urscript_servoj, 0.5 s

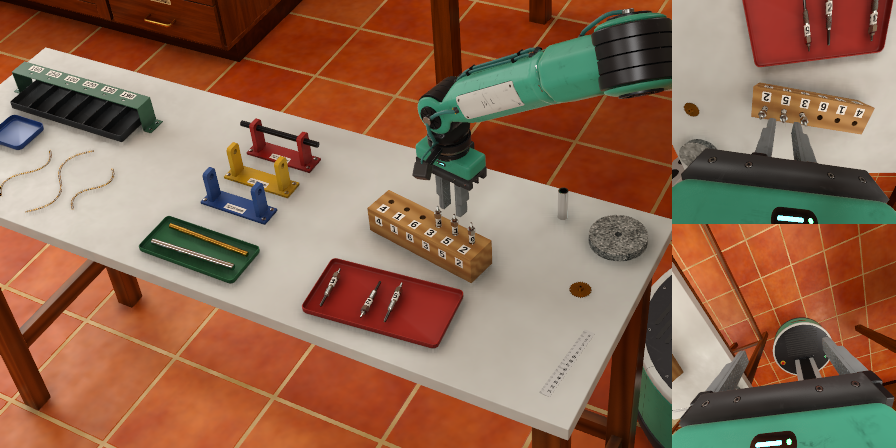R joints 108 6 -87 92 -72 94 -93, 491 97 267, 0 0 -100, 0 -100 0, 110. L joints 5 124 -34 112 115 -56 91, 380 599 123, 0 1 -100, 100 -2 0, 24. Torso joints 563. Camera -501 1694 1398, 54 -50 -68, -75 -65 -12
servoj([1.8785, 0.1061, -1.5201, 1.6091, -1.2622, 1.6392, -1.6202]) # right
rq_move(0) # right
servoj([0.0931, 2.1557, -0.5908, 1.9622, 2.0141, -0.9698, 1.5932]) # left
rq_move(200) # left
set_torso([0.563])

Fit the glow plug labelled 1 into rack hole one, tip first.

servoj([1.8795, 0.1062, -1.5191, 1.6082, -1.2612, 1.6404, -1.6208]) # right
servoj([0.0358, 2.1109, -0.6063, 1.9625, 1.9589, -0.8955, 1.6213]) # left
set_torso([0.562])
